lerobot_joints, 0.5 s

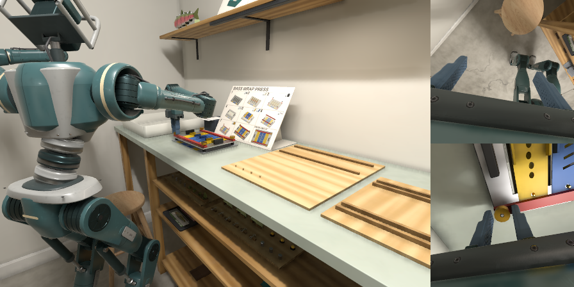R joints 72 36 -69 95 -103 101 92, 486 -167 54, -1 0 -100, -61 -79 0, 31. L joints -12 116 27 111 118 -93 30, 365 370 236, 0 0 -100, 0 -100 0, 110. Torso joints 368. Base. Camera -602 -726 327, 92 29 -28, 29 -96 -3
{"right_j1.pos": 72.1, "right_j2.pos": 36.1, "right_j3.pos": -69.0, "right_j4.pos": 94.6, "right_j5.pos": -103.3, "right_j6.pos": 101.2, "right_j7.pos": 92.4, "right_grip.pos": 29, "left_j1.pos": -11.8, "left_j2.pos": 115.8, "left_j3.pos": 26.7, "left_j4.pos": 110.6, "left_j5.pos": 118.3, "left_j6.pos": -92.8, "left_j7.pos": 30.1, "left_grip.pos": 100, "t1.pos": 367.9, "forward.pos": 0.0, "left.pos": 0.0, "turn_left.pos": 0.0}

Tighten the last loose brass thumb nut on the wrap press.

{"right_j1.pos": 76.1, "right_j2.pos": 36.7, "right_j3.pos": -71.1, "right_j4.pos": 94.9, "right_j5.pos": -99.9, "right_j6.pos": 101.5, "right_j7.pos": 89.4, "right_grip.pos": 30, "left_j1.pos": -11.8, "left_j2.pos": 115.8, "left_j3.pos": 26.7, "left_j4.pos": 110.6, "left_j5.pos": 118.3, "left_j6.pos": -92.9, "left_j7.pos": 30.1, "left_grip.pos": 100, "t1.pos": 367.6, "forward.pos": -0.1, "left.pos": -0.1, "turn_left.pos": 0.0}
